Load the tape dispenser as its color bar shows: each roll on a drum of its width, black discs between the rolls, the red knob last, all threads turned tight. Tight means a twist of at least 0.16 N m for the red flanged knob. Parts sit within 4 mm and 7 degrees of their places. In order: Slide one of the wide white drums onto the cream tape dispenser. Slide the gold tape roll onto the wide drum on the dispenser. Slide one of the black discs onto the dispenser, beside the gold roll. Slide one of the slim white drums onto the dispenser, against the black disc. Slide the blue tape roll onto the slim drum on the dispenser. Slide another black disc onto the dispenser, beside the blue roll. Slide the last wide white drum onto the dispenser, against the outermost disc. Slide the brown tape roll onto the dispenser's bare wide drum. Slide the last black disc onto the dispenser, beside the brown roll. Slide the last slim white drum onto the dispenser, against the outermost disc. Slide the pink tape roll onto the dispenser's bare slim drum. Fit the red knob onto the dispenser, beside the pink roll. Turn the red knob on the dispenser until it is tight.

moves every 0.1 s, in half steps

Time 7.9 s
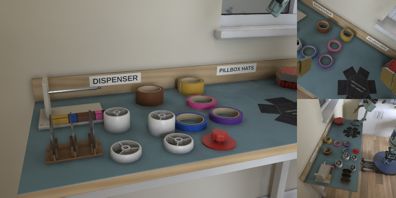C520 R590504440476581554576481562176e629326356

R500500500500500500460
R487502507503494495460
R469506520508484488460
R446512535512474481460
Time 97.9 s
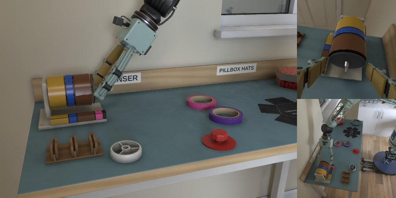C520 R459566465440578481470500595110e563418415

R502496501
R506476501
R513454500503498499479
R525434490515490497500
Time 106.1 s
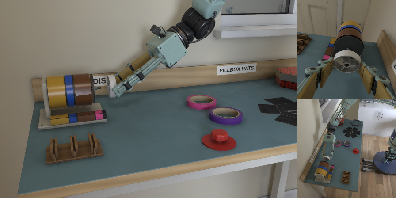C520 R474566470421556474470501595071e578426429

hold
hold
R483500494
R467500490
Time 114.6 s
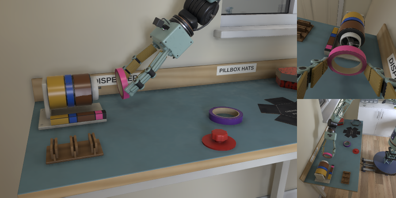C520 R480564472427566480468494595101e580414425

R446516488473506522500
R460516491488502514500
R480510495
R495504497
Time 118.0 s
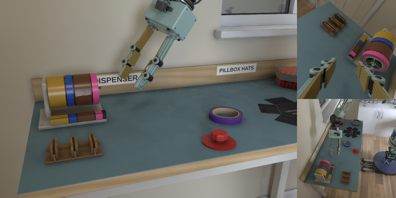C520 R490554450449583479429473565059e576390409

R575500446532448476500
R576502447531446475500
R573502445530444477500
R572502447527444478500
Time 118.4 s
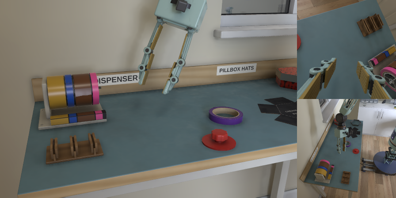C520 R506554439468594485407473525059e576378398

R574500448524444479500
R573502449524444479500
R573502449522442480500
R572502447519440480500
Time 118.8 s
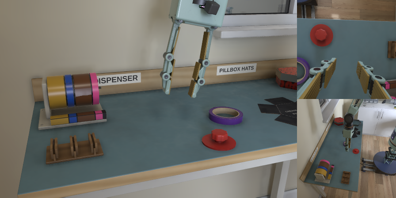C520 R522554427484599494403483480059e575369388

R574502448517440484500
R574504448514442485500
R571516449510448485500
R563528456505458485500
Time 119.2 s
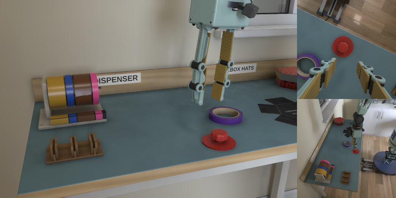C520 R538556416494600501420496441059e576363381

R542534470499474488500
R520534483496488491500
R507522495
hold
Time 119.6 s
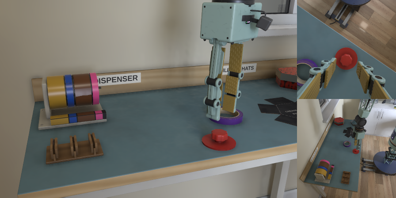C520 R544562412499600500427500431059e573366383

hold
hold
R500526500
R499548502
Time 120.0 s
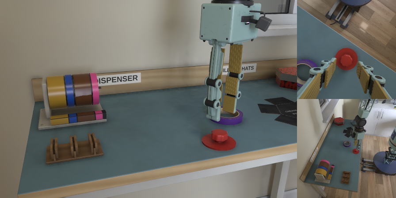C520 R544563412500600500427500431059e572368384

R498564504
R500562500
R500554500
R499538502
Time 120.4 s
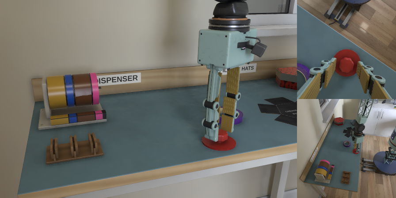C520 R544577412500600500427500431059e566379390

R502518501
R500504500
hold
R500500500500500500469
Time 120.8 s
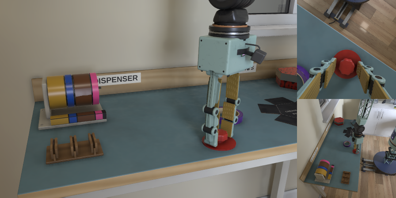C520 R544579412500600500427500431059e565380391

hold
hold
hold
hold
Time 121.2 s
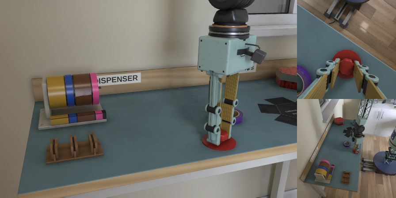C520 R544579412500600500427500431038e565381391

hold
hold
hold
R500478500
R496452504
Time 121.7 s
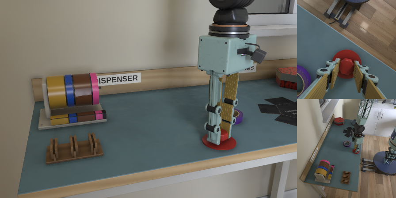C520 R544578412500600500427500431037e566379390

R478432516498504504500
R460434531491506504500
R444454548482510509500
R433480558475512514500
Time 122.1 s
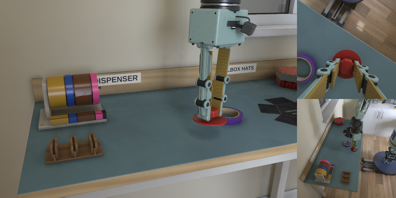C520 R537564418497600495424494435037e572372389

R423494564469512522500
R418498564465512529500
R415498567464512540500
R414498568465512552500
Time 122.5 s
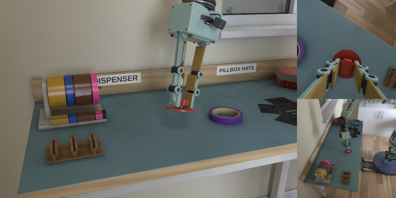C520 R520563432480594471423467446037e576385405

R416496569467514560500
R418496568470514563500
R422496566475514566500
R427498564480516566500
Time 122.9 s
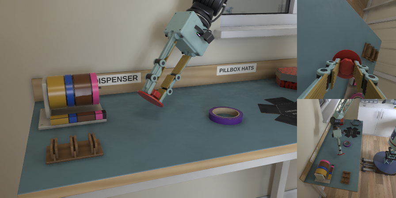C520 R502562446445570456440429462037e584407424

R431496561485516569500
R431498561492518570500
R432500560497520568500
R434500556501522565500
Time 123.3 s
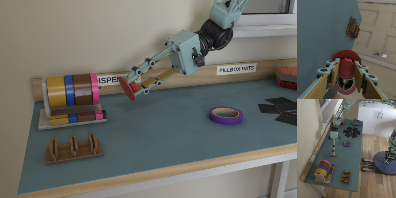C520 R487561459416535458476407471037e587433436

R435508552505522561500
R436520546510520555500
R446528531511516541500
R464530513506510523500
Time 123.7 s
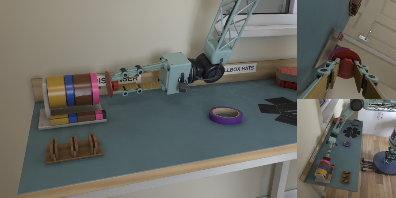C520 R473564469406504467508406466037e583462440

R482522504502508510500
hold
R498504499500502500500
R501502498
